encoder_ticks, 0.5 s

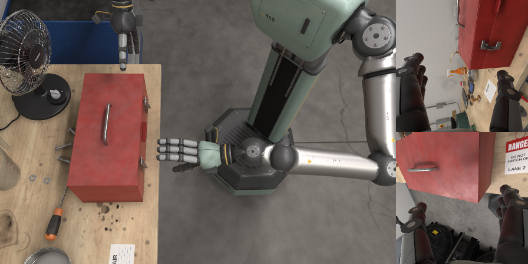R joints -9 130 -3 123 -23 22 -76, 509 -323 263, 36 35 -86, -63 -59 -50, 126, tips 0 -76 145, 23 73 147, 0 73 147, -23 74 146. L joints 51 47 -63 111 -15 -18 68, 654 20 233, 67 -70 -25, -17 18 -97, 126, tips 0 75 145, 23 -74 147, 0 -74 147, -23 -74 147. Torso joints 823. Camera 895 306 1135, -36 -29 -89, -68 73 4
1948,3531,2015,3450,1791,2296,1178,126,0,-76,145,23,73,147,0,73,147,-23,74,146,2627,2581,1336,3310,1881,1846,2817,126,0,75,145,23,-74,147,0,-74,147,-23,-74,147,823

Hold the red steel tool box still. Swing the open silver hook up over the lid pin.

done
